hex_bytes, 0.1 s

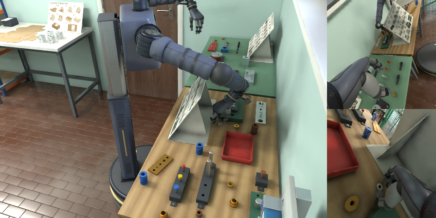R 268 861 1118, 0 100 0, -96 0 -27, 18, tips 17 24 106, 17 70 107, 6 43 74, -10 40 66, -21 39 59. L 189 579 1770, 0 100 0, -45 0 89, 57, tips 15 -11 124, 24 -82 125, 6 -83 126, -10 -40 66, -21 -40 59. Base. Camera 1672, -2 56 83, 100 4 0

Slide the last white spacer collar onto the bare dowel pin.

7FC7FC836800800800D08800800800800800800800800800800800800800800800800800800800800800699800800800800800800800800800800800800800800800800800800
